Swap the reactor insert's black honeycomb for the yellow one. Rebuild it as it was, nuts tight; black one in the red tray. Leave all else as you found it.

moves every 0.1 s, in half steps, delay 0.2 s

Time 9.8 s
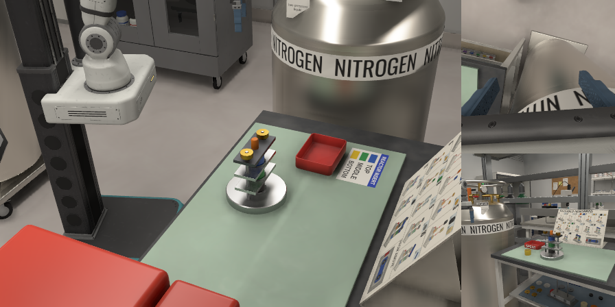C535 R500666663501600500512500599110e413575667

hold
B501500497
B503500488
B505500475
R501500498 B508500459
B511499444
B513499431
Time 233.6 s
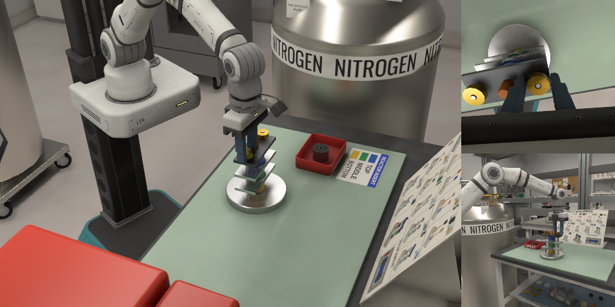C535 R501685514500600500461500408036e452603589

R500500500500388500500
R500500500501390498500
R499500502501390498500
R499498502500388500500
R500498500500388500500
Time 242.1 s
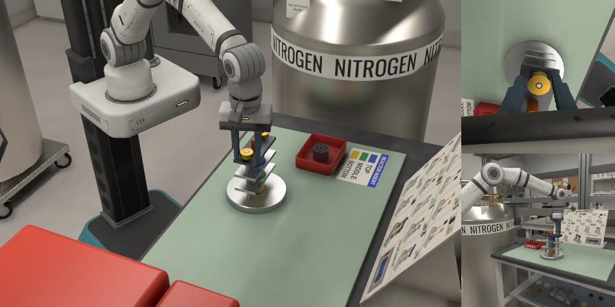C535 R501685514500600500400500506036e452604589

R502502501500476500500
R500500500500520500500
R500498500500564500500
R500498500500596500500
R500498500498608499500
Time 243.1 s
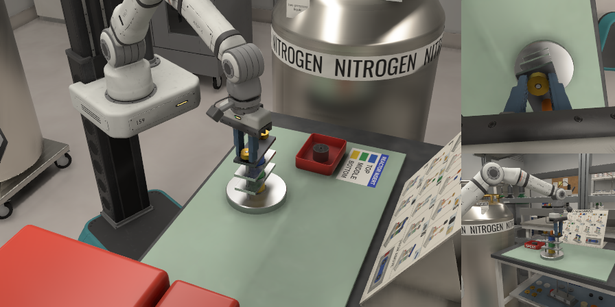C535 R501685514500600500431500573027e452603589

R502500501499610502500
R502500501499610502500
R502500501499610502500
R502500501499610502500
R502500501499610502500
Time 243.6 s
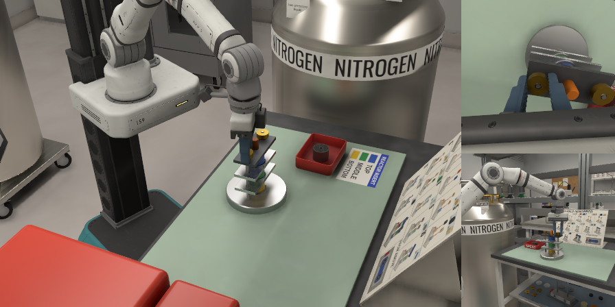C535 R501685515500600500537500593027e452603589

R502500499499610502500
R501500498499610502500
R501500498499610502500
R501500498499610502500
R501500498499610502500
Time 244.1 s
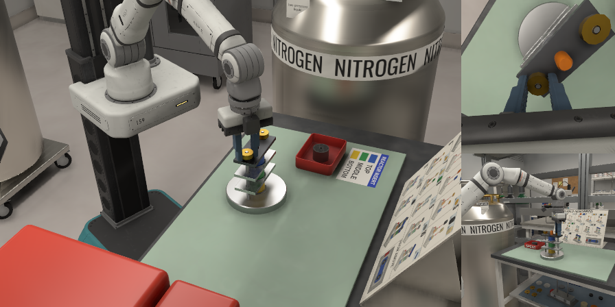C535 R501685515500600500599500516027e452603589

R501500498499610502500
R501500498499610502500
R501500498499610502500
R500500500499608502500
R500500500499604502500
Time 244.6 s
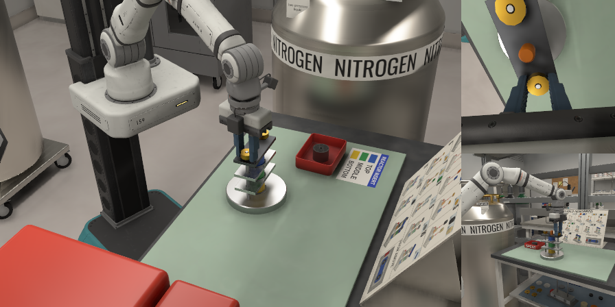C535 R501685515501600500565499424027e451603589

R500500500501594502500
R498500499499560502500
R498500499
R500500500500506500500
hold
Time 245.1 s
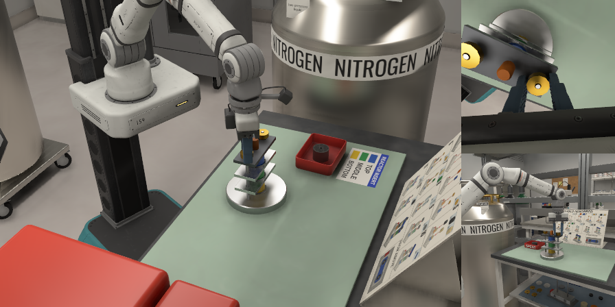C535 R501685514500600499508499400030e452603590

R500500500500504500500
R500500500500522500500
R500500500500542500500
R500500500500552500500
R500500500500548500500
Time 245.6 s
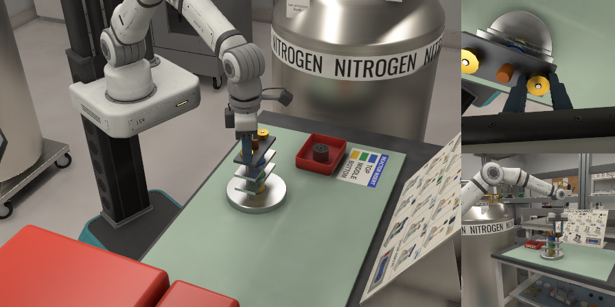C535 R501685514500600499491499400029e452603590

R500500500500530500500
hold
hold
R498500501500504500513
hold
hold
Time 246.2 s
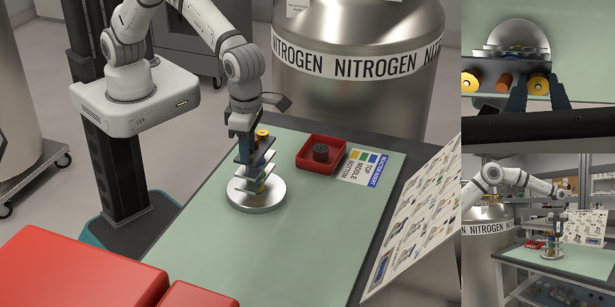C535 R501685514500600499470499405027e452603589

hold
hold
hold
R500496500
R500480500
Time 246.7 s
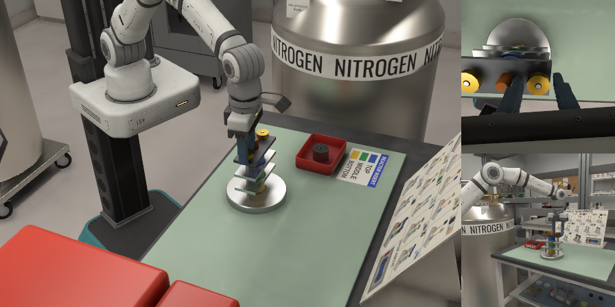C535 R501685515500600500468499405040e452603590

R502458499
R507436498
R511422497500500500540
R520418495500500500540
R527424493500500500540
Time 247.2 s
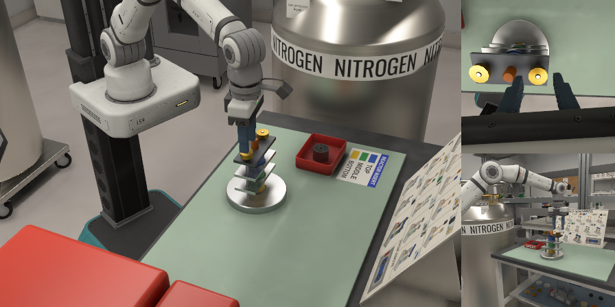C535 R502673514500600499468499405040e451602591

R527444491502500501540
R521464491502500501540
R512482495500500500540
R504494499498500499540
R499500502
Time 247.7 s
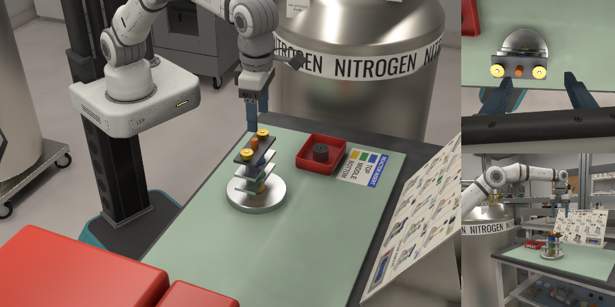C535 R508659512500600500468500405080e455607588

hold
hold
hold
hold
hold
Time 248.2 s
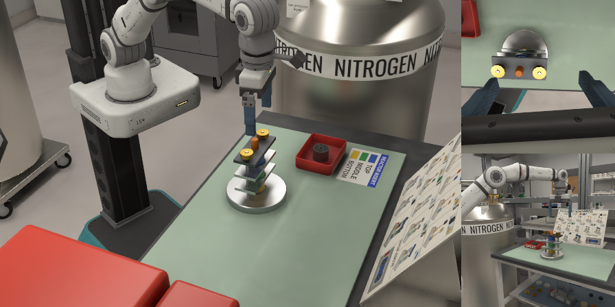C535 R508659512500600499468499405110e455606588

hold
hold
hold
hold
hold
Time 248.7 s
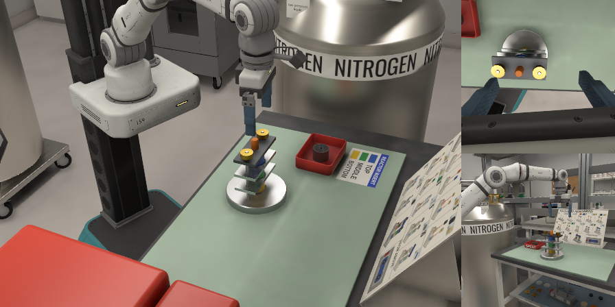C535 R508659512500600499468499405110e455606588

hold
hold
hold
hold
hold
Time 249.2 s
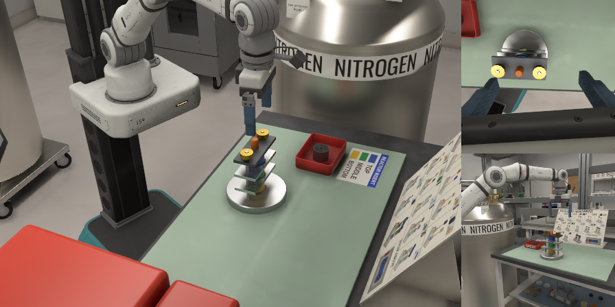C535 R508659512500600499468499405110e455606588

done
